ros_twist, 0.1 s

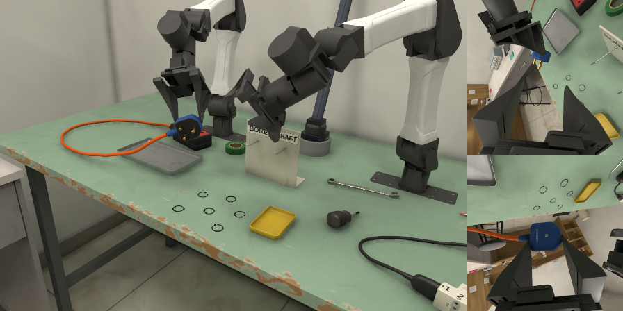R 378 -166 165, 57 45 -69, -44 87 21, 57. L 369 -25 220, 18 -79 -58, -43 46 -77, 75. Camera 1014 400 458, -75 -52 -41, -57 82 2

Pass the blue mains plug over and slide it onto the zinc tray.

right_twist: {linear: {x: -0.038, y: 0.088, z: 0.021}, angular: {x: 0.14, y: 0.00, z: 0.32}}
right_gripper: {position: 0.052}
left_twist: {linear: {x: 0.004, y: -0.048, z: -0.018}, angular: {x: 0.01, y: -0.15, z: -0.31}}
left_gripper: {position: 0.075}
